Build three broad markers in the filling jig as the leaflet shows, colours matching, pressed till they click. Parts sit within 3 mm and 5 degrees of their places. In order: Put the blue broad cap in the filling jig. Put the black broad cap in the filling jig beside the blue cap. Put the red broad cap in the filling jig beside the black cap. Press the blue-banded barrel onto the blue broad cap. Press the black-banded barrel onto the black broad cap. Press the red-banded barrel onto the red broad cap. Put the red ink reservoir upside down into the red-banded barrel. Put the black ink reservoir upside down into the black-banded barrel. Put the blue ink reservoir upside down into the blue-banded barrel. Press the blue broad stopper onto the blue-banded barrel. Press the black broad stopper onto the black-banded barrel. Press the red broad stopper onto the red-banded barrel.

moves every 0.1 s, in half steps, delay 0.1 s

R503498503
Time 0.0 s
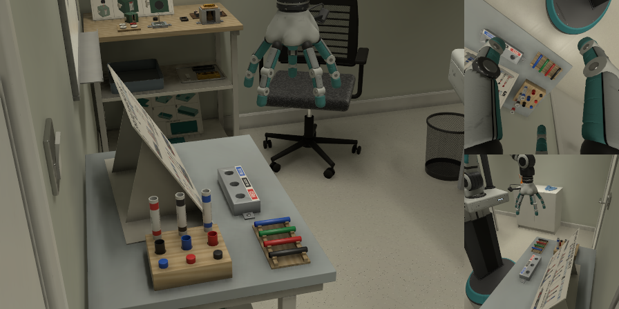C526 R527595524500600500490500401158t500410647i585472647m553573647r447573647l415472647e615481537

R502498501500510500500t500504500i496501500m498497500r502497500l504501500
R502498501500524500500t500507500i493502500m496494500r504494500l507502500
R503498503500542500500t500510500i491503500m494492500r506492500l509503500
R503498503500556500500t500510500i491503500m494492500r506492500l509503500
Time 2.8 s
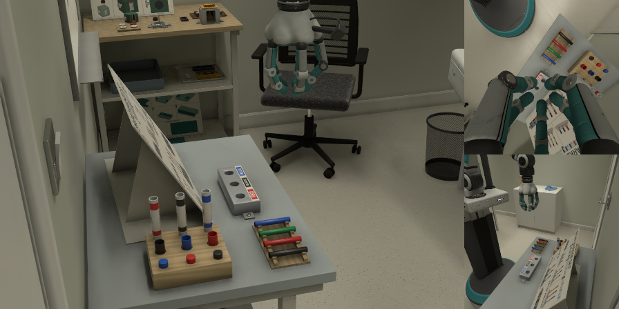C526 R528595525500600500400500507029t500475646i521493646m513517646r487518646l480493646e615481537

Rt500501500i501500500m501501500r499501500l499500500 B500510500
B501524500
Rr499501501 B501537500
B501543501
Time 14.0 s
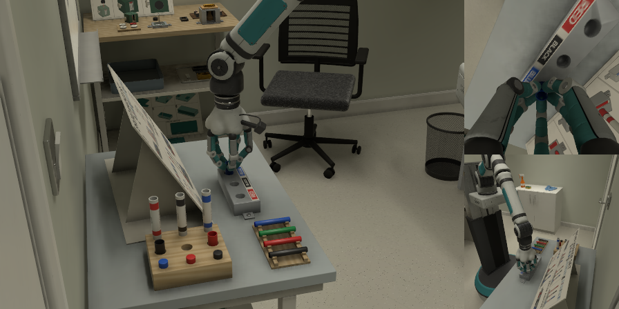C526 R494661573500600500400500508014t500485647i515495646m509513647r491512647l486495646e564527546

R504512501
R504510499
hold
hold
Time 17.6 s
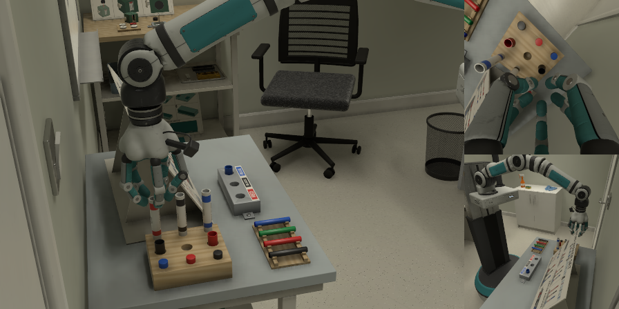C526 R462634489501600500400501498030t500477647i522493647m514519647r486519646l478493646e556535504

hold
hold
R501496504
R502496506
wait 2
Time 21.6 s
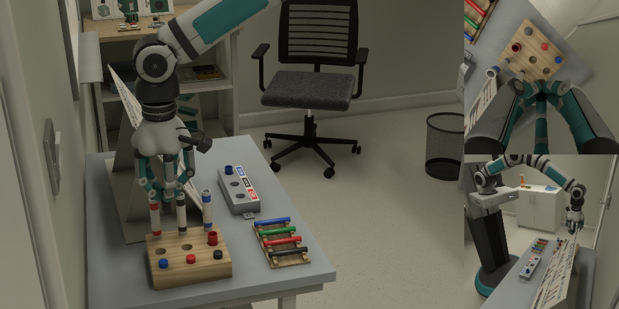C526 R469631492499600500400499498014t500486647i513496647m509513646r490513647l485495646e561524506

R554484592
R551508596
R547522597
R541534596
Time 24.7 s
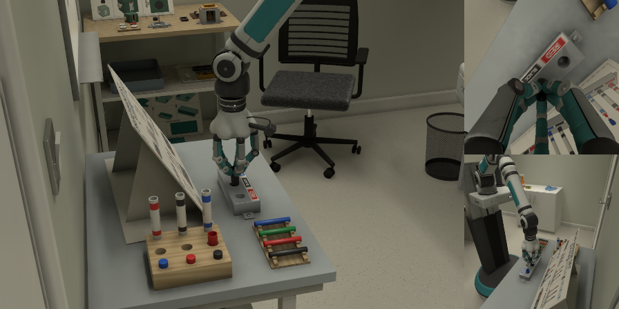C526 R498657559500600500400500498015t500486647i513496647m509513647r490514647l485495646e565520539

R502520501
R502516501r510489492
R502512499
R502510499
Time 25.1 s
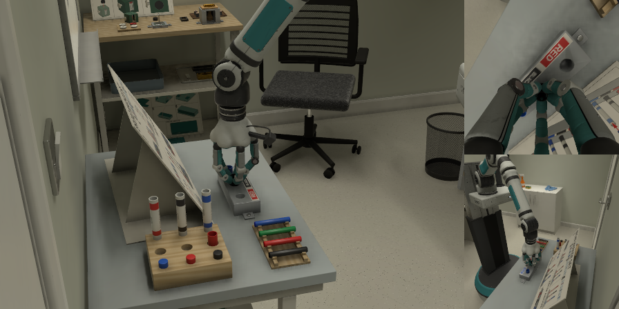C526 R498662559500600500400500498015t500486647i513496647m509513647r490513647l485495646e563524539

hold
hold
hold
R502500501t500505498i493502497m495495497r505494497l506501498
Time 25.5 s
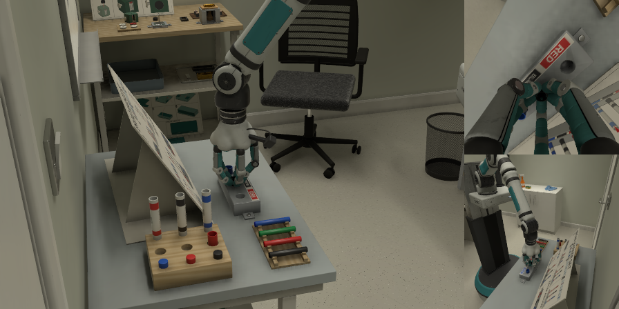C526 R498664559500600500400500498014t500486647i513496647m509513647r490513647l485495646e563525539

R502498501t500500501i499500500m500499500r500499500l501500500
R502496501t500499500i501500500m500501500r500501500l499500500
Rm500501499
R502496499t500499499i501500499m500501499r500501499l499500499
R502494499
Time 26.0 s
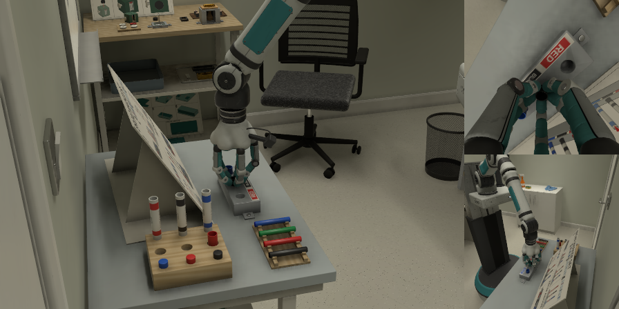C526 R498663559500600500400500498018t500484647i515495648m510514647r489515648l483495647e563524539

R502490499t500495500i505498500m503504500r497504500l496498500
R502484499t500493499i507497499m504505500r496506499l493498500
R500472494t500495500i506498500r497504500l494498501
R499458482m501502500r499501500l497499501
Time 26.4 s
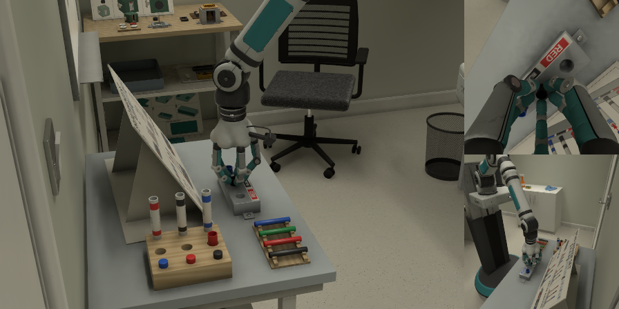C526 R498661559500600500400500498026t500480647i519494647m512517646r487518647l480494646e564523539

R496448457l500500501
R492444436l501500500
R489444420499502498500
R487446412498506499500
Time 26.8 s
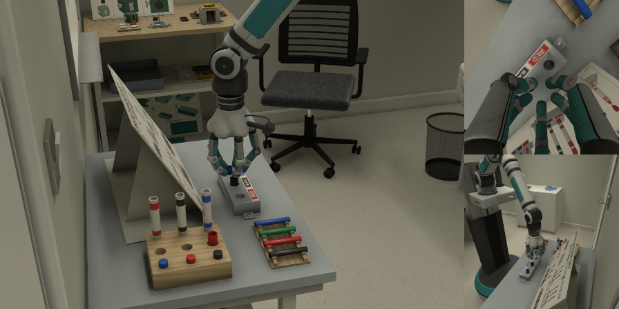C526 R497651550500600500400500498030t500477647i522493647m513519646r486519647l477493647e567516534

R486448410498512501500
R487450412500518500500
R486452410500520500500
R486456408498520501500
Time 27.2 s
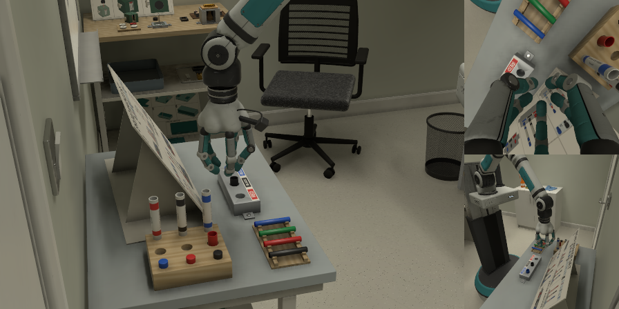C526 R493640530500600500400500506030t500477647i522493647m513519646r486519647l478493647e570510523

R487464406498514501500
R487474406498508499500
R487486414
R489498428500502500500
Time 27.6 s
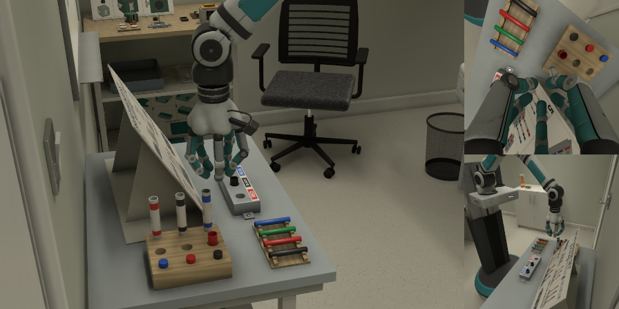C526 R490632509500600500402500517030t500477647i522493647m513519646r486519647l478493647e571508514

R492504446
R495504462
R499502482
hold
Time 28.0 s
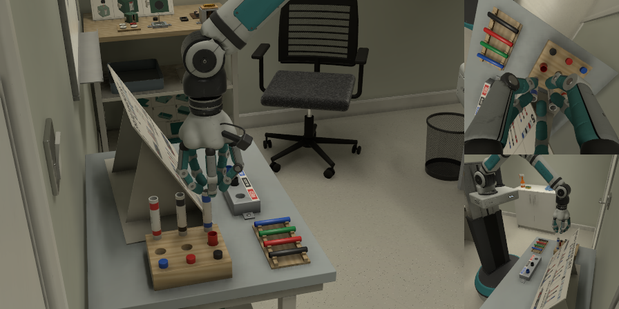C526 R487633496501600500402501518030t500477647i522493647m513519646r486519647l478493647e569511508

hold
R502498501
hold
R502508501
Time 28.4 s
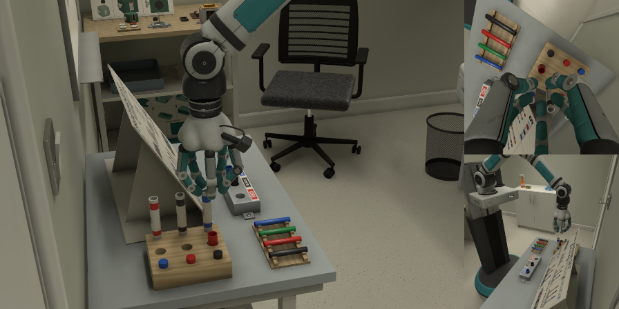C526 R487633495500600500402500518030t500477647i522493647m513519646r486519647l478493647e569511507

R503524503
R501540504
R501554504
R502562501
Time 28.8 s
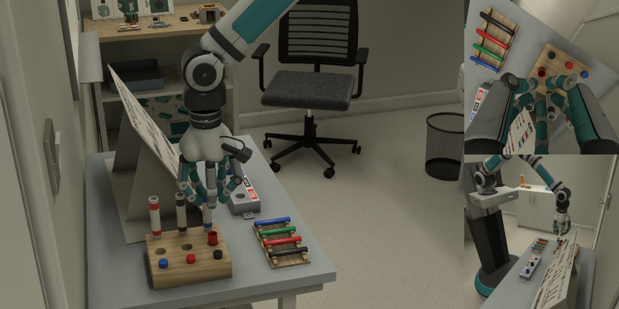C526 R487640496500600500402500518030t500477647i522493647m513519646r486519647l478493647e567513507

R502564501
R502560501
R503552503499500502500
R502540501
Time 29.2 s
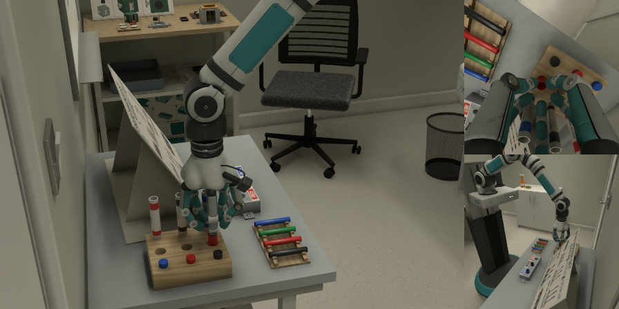C526 R487654496501600500402501518030t500477647i522493647m513519646r486519647l478493647e562521506

R502528501
R502516501
hold
hold
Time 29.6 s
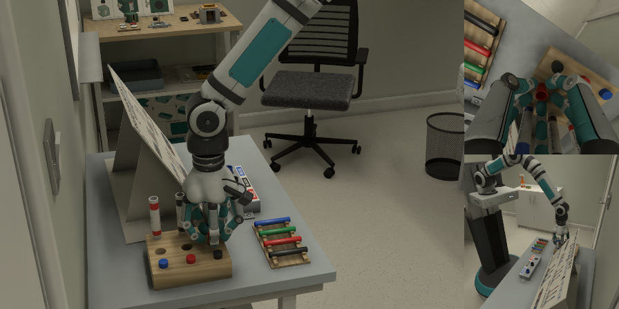C526 R487660496500600499402500518030t500477647i522493647m513519646r486519647l478493647e560526506

R502498501
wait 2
Rt500502500i498501500m500499500r501499500l502501500
Rt500506500i495502500m498496500r503496500l505502500
Ri494502500
Rt500506500i494502500m497496500r503496500l505501500
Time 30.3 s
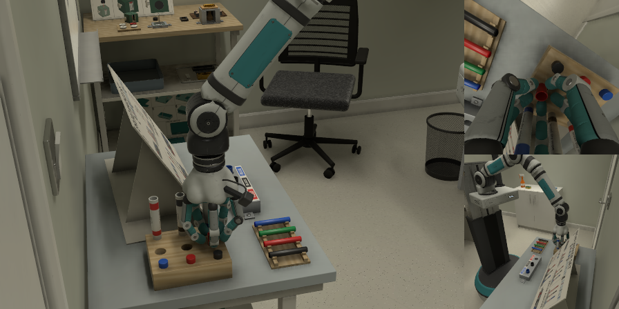C526 R487660496500600499402500518027t500480647i520494647m513518647r487518647l479494647e560526506

Rt500506500i494502500m497496500r503496500l505501500
Rt500506500i494502500m497496500r503496500l505502500
Rt500501499r501499499l506502499
Rt500504497i494501496m497496497r504495496l505502497
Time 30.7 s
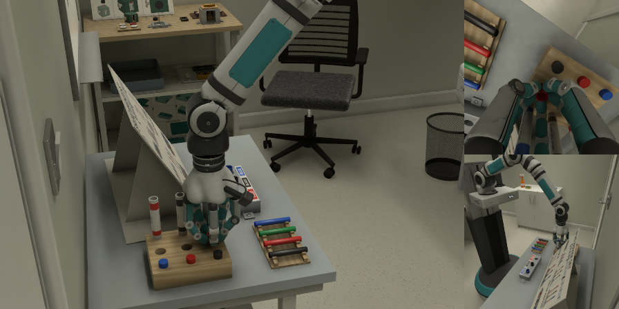C526 R487660496500600499402500518017t500486648i515496648m510514647r489514648l484495648e560526506

Rt500508495i490503493m494493494r506491494l509503494
Rt500511494i486504491m492489492r509488492l513504492
R502494501t500510495i487504492
R502476499i488504493
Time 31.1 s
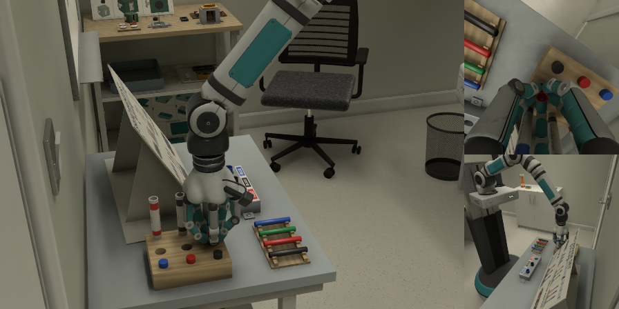C526 R487660496500600499402500518015t500487647i513496647m510513646r490514647l485495647e560526506

R501456498
R507434488
R515420481
R535416490
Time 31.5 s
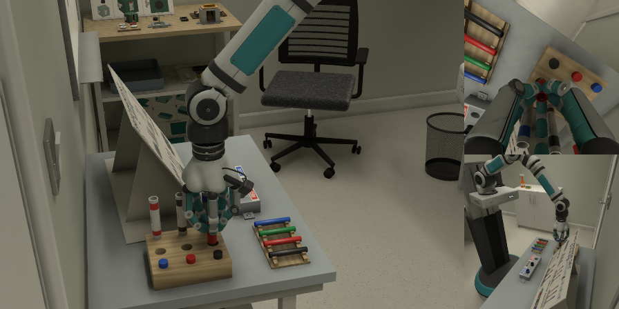C526 R488652494500600499402500518015t500487647i513496647m510513646r490514647l486495647e563520506

R550422508
R551444546
R544472579
R532498595501500498500
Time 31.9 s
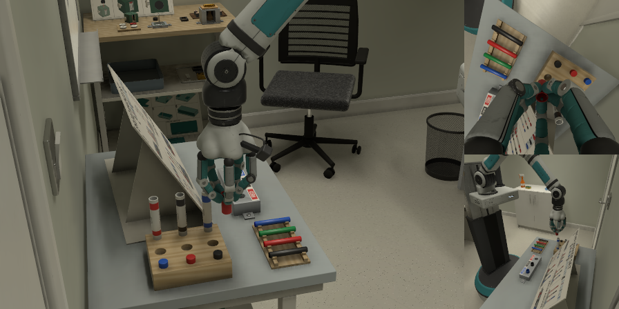C526 R496636496499600499402499518015t500487647i513496647m510513646r490514647l486495647e573506508

R520516598
R512528599m492491494r508488493l512505493
R508534598
R503536595
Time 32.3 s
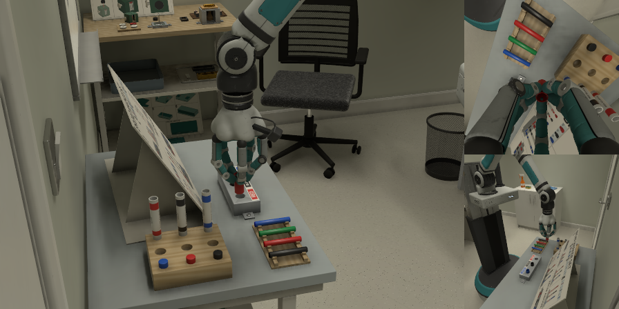C526 R501639517500600500402500518015t500487647i513496647m510513646r490514647l486495647e574504517

R501538589
R500536579
R501530566
R501522552
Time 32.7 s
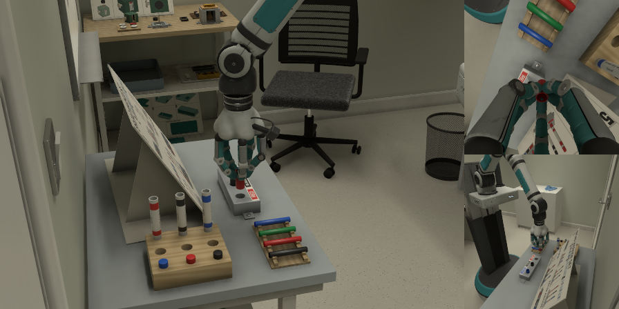C526 R501647537500600500402500518015t500487647i513496647m510513646r490514647l486495647e570510527

R502516537
R501506518
hold
hold
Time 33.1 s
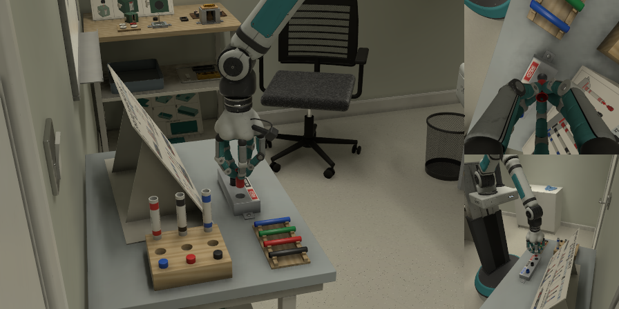C526 R501651545500600500402500518015t500487647i513496647m510513646r490514647l486495647e568513531

Rt500508495i489505493m492490493r508488492l512506492
R502502501
R502512501
R502522501
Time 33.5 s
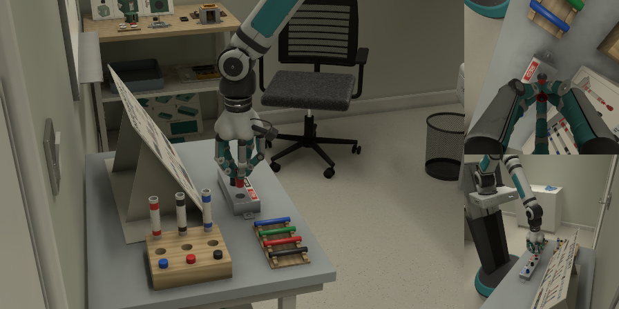C526 R501651545500600500402500518015t500487646i513497647m510513646r490514647l486496646e568513531

R502528499
R502530499
R502528501
R502524501
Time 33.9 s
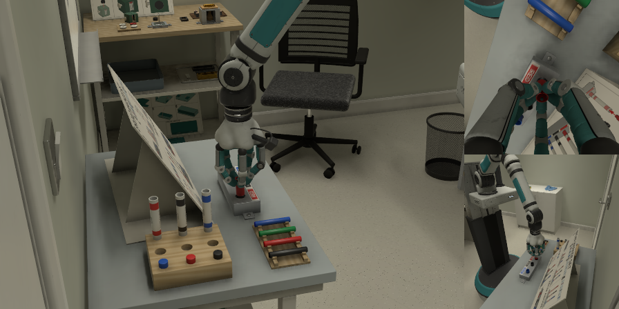C526 R501657545500600500402500518015t500487646i513497646m510513646r490514647l486496646e566517532

R502520501
R502516501
R502512501
R502510501t500507497i489504494m491491493r509488492
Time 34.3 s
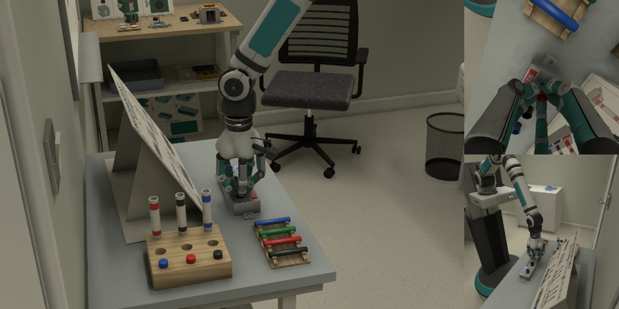C526 R501662545500600500402500518015t500487646i513497646m510513646r490514647l486496646e564520532

R502506499
hold
hold
hold
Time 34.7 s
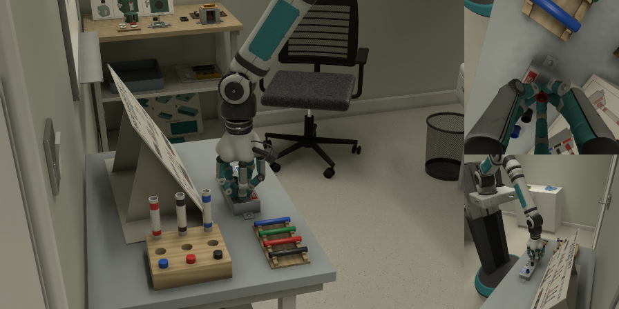C526 R501664545500600500402500518015t500487647i513496647m509514646r490514647l486495646e563521532

R502498501t500504498i494502497m496495497r504494496l506503497
R502496501t500500499i499500500m500499500r500499500l501500500
Rt500499500i501500500m500501500r500501500l499500500
R501496502m500501500
R502494501t500499500i501500499m500501499r500500499l499500499
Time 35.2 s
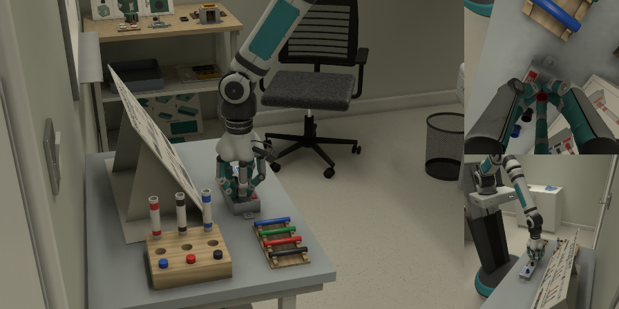C526 R501664545500600500402500518018t500485647i515496647m510515647r489515647l484495647e563521532

R502492501r499501499
R502490499t500495500i505498500m503504500r497504500l495499500
R500486500t500492500i507497500m504506500r496506500l494498500
R499474496m504504500r497504500
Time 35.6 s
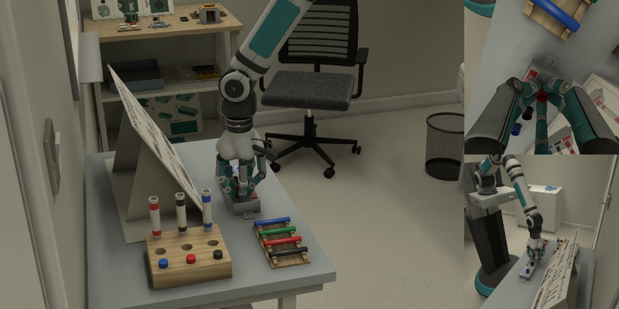C526 R501662545500600500402500518021t500484647i516496647m511516646r488517647l483495646e564520532

R497458488m502502500r499501500l498499500
R487446468m500499500r501499500
R477442450500498500500
R472442441500488500500
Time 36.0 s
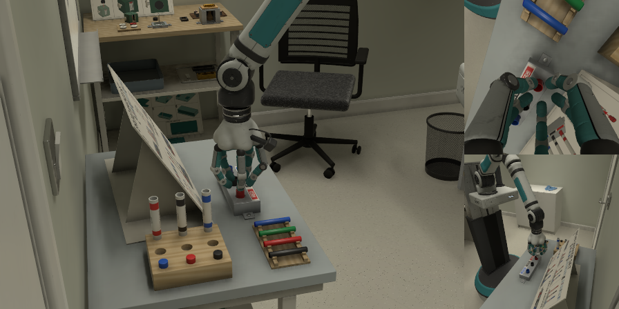C526 R500654541500600500402500518032t500477647i522493647m514520646r486520647l478493646e566515530

R472446439500478500500
R475450443498472501500
R475452445498470501500
R477454442500472500500
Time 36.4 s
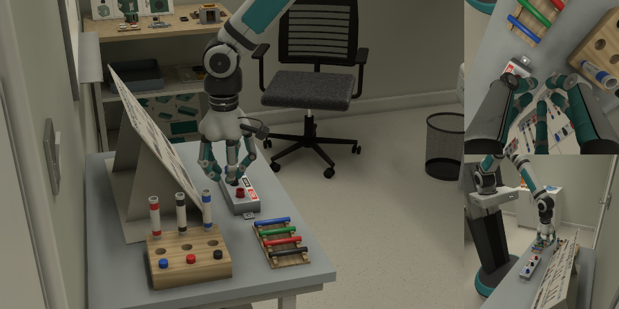C526 R493643528500600500400500504030t500477647i522493647m514519646r486519647l478493646e569511522

R476456438500476500500
R476458440498486501500
R478464446
R483474457
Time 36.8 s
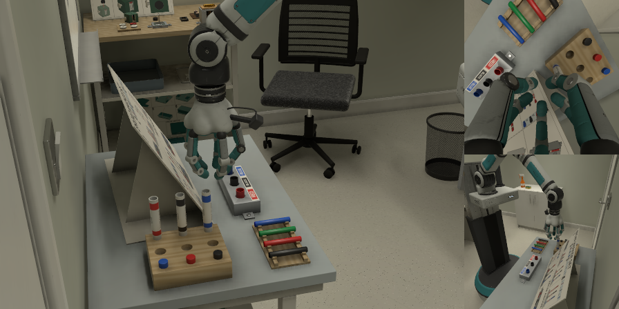C526 R488633515500600500401500487030t500477647i522493647m514519646r486519647l478493646e570509516

R489482468500500500500
R495490485
hold
hold
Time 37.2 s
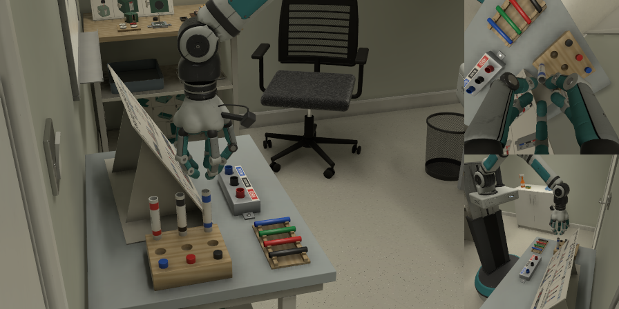C526 R484629507500600500401500487030t500477647i522493647m514519646r486519647l478493646e569510513

hold
hold
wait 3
R501516504
R501538504
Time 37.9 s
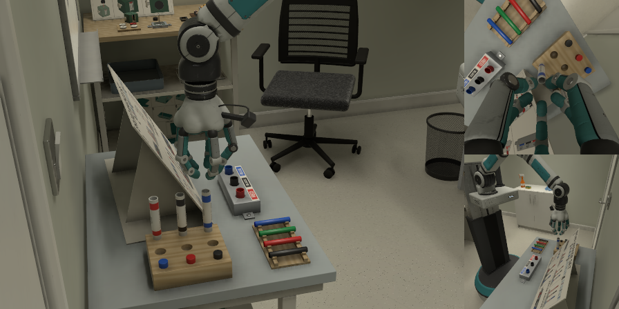C526 R485630507500600500401500487030t500477647i522493647m514519646r486519647l478493646e570510513

R501550504
R502550501
R502540501
R502526501500500500500
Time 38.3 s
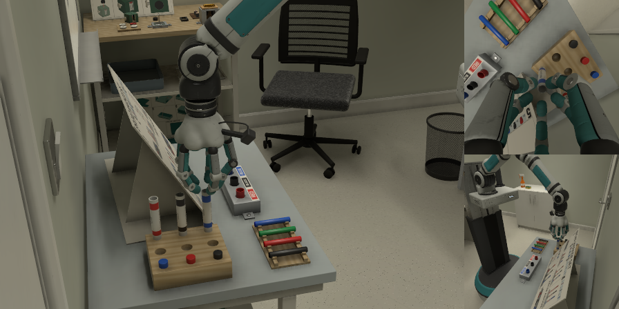C526 R484640508500600500401500487030t500477647i522493647m514519646r486519647l478493646e566515513

R502512501
hold
R502498501
hold
Rt500502500i498500500r501498500l501500500
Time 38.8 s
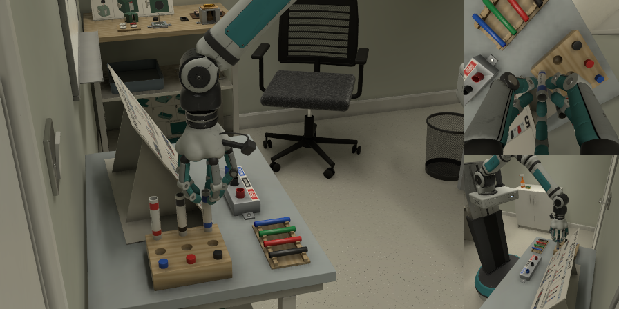C526 R485644508500600500401500487030t500477647i522493647m514519646r486519647l478493646e564517513

Rt500506500i495501500m498497501r503496500l504501500
Rr503496500
Rt500506500i495502500m497496500r503496500l504501500
Rt500506500i495502500m496495500r503496500l504501500
Rt500506500i495502500m496495500r503495500l504502500
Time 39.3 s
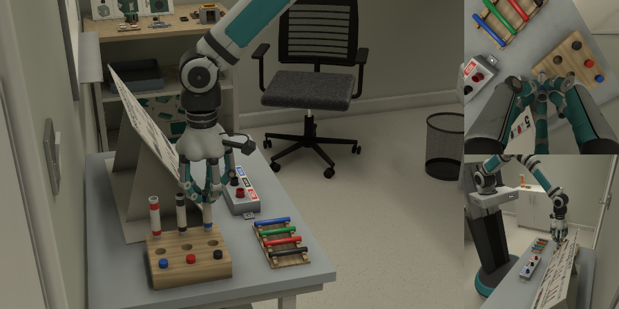C526 R485644508500600500401500487021t500483647i518494647m512516647r489515647l482494646e564517513

Rt500506500i494502500m496495500r503495500l505502500
Rt500500499i499500499m499499499r500499499l505502500
Rl505501500
Rt500506497i494502497m496494497r505494497l503501498
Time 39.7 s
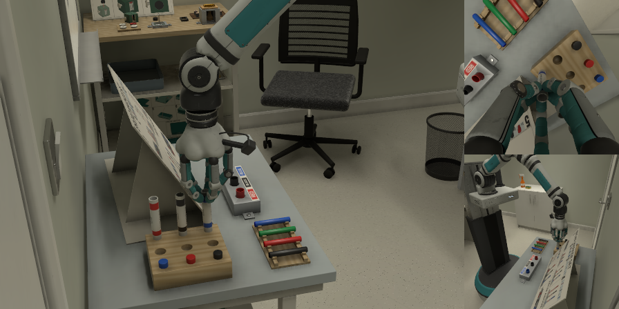C526 R484643508500600500401500487015t500486648i515495648m510514648r490513648l486496647e564517513

Rt500510496i489504495m493490495r508490495l507502495
Rt500512495i486505493m491488493r509488493l509503493
R502496501m491488492l510503494
R502478501m491487492
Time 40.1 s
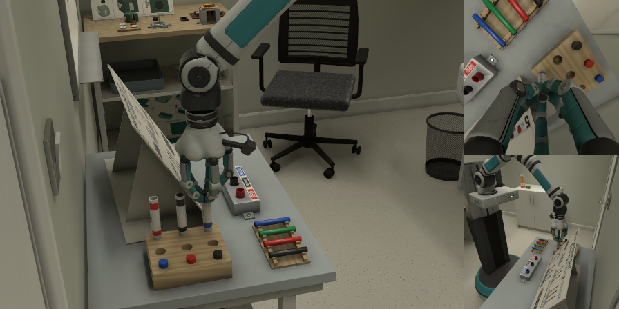C526 R484643508500600500401500487013t500488647i514495647m509513648r490512648l487496646e564517513

R502458501i487505493r510489492
R502446506
R505446517l510504494
R508454550r511488491
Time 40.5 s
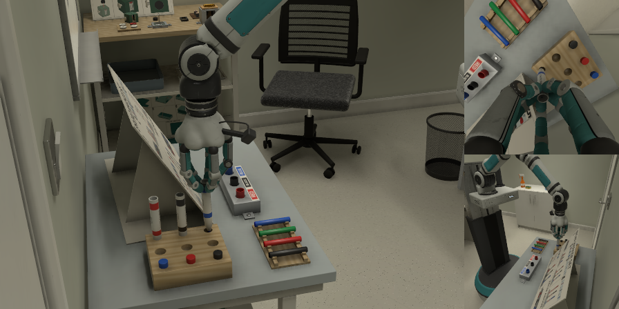C526 R485636508500600500401500487013t500488647i513495647m509513648r490512648l487496646e567513513

R514466583i486505492m491486491
R517476599t500511494
R517480601
R519486599
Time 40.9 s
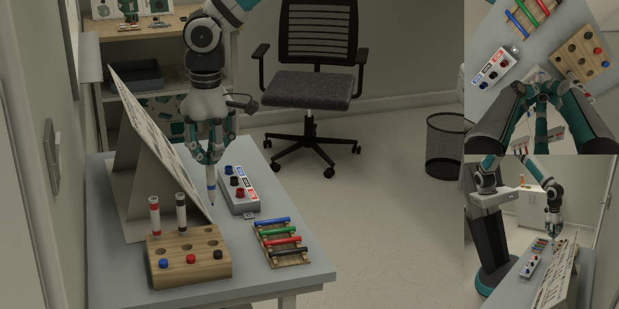C526 R487629523500600500401500487013t500488647i513495647m509513648r490512648l487496646e571508520

R517488599
R517492601500500500500
R517494601
R517500599
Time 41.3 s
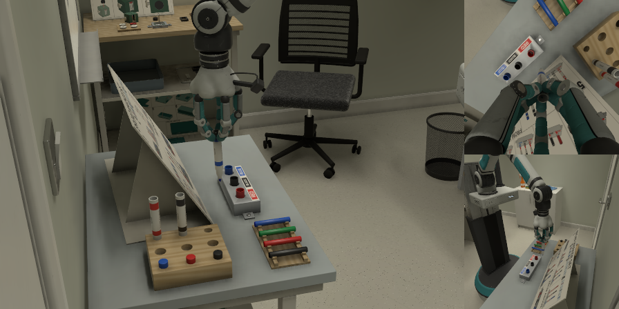C526 R490626545500600499401500487013t500488647i513495647m509513648r491512648l487496646e573506529

R517504595
R516510583i486507492r512489491
R511516568
R508516550
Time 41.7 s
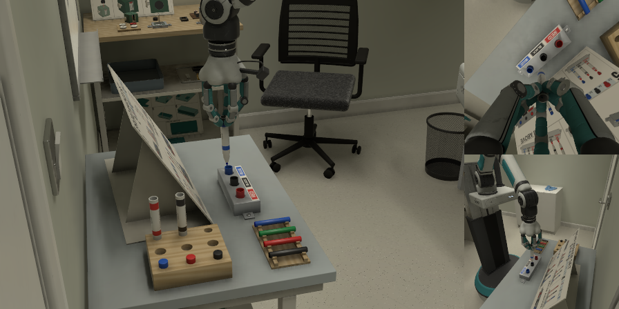C526 R494627565500600499401500487013t500488647i513495647m509513648r491512648l487496646e574508539

R508514535
R503506518
R502502506
hold
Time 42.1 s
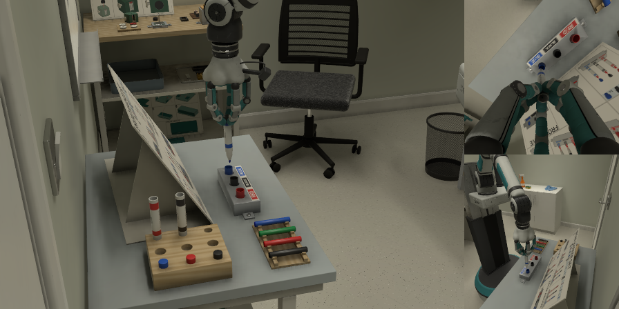C526 R495631573500600499401500487013t500488647i514496648m509513648r491512648l487496646e573511543

hold
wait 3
R501498498
hold
hold
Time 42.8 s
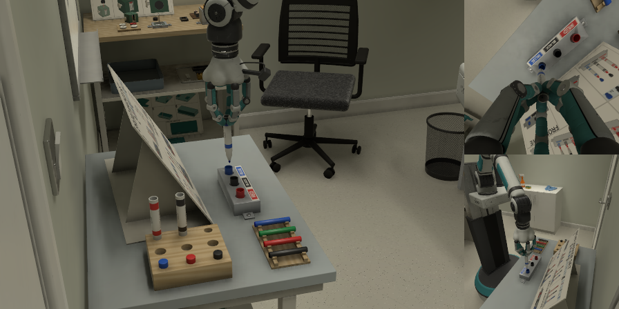C526 R494631573500600500401500487013t500488647i514496648m509513648r491512648l487496646e573511543

Rt500510495m490485490l510502495
hold
R504504501
R504516501
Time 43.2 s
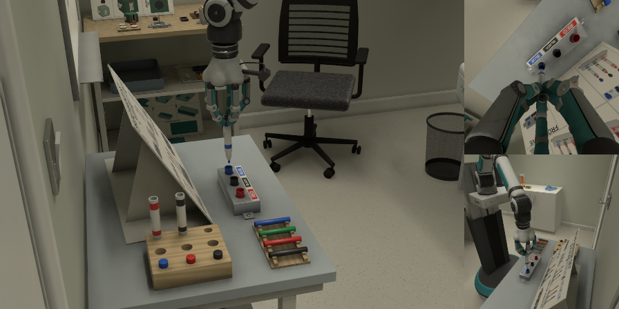C526 R494631573500600500401500487013t500488648i514496648m509513648r491512648l488496646e573511543

R504526501
R502528501
R501524502
R502520499
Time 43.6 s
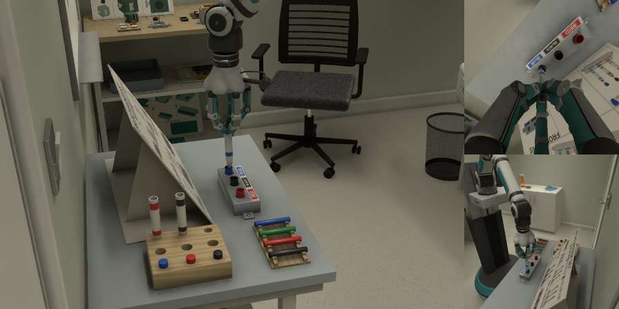C526 R495637573500600500401500487013t500488648i514496648m509513648r491512648l488496646e572513543

R502518499
R502516499
R504518499i486508491l509503495
R504520499
